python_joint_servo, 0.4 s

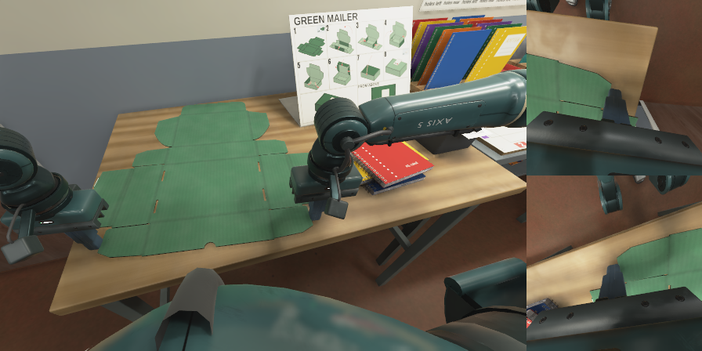R joints 102 53 -108 131 -89 80 -98, 332 -186 15, -1 0 -100, 9 100 0, 0. L joints 104 60 -110 123 91 -80 55, 374 241 12, 0 1 -100, 10 99 1, 0. Torso joints 267. Base. Head -14 46. Camera 107 -20 396, 67 -17 -72, -24 -97 0
right.servo_j([1.786, 0.934, -1.883, 2.294, -1.559, 1.389, -1.710])
right.gripper.move(0.000)
left.servo_j([1.810, 1.054, -1.927, 2.148, 1.589, -1.390, 0.966])
left.gripper.move(0.000)
torso.move(0.267)
base.move(0.000, 0.000, 0.000)
head.move(-0.245, 0.806)

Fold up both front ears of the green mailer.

right.servo_j([1.873, 0.853, -1.776, 2.257, -1.388, 1.421, -1.676])
left.servo_j([1.808, 1.051, -1.926, 2.147, 1.593, -1.383, 0.968])
torso.move(0.266)
head.move(-0.243, 0.803)
